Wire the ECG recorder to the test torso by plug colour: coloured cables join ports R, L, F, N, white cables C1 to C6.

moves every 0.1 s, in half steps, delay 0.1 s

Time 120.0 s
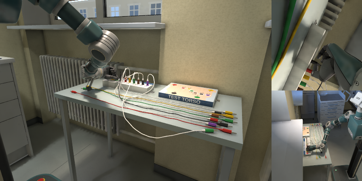C519 R473565514594528518482499598010t517529607i518565608m507543573r490541563l479539557e469511420

R444442488496502522500r500500502
R446432489493502532500r500500502l500500501e525476494
R446430492493500542500l500500501e528470496
R452432491490500550500
R454438490489500557500
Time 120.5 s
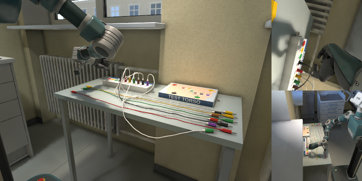C519 R459551511582556515482499598010t518529607i518565608m507543574r490540565l478539559e475506418

R463446492490500553500
R469456494492500544500
R477470497494500531500
R484480498495500519500
R491492498497500510500
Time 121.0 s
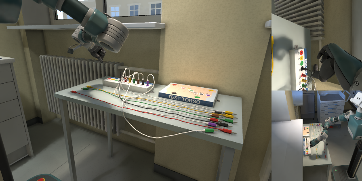C519 R452542510558581511483500598010t518529607i518565608m507543574r490541566l478539559e479501416

hold
hold
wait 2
R498500499503498500500
R503502500504498501500
R507506500507496500500
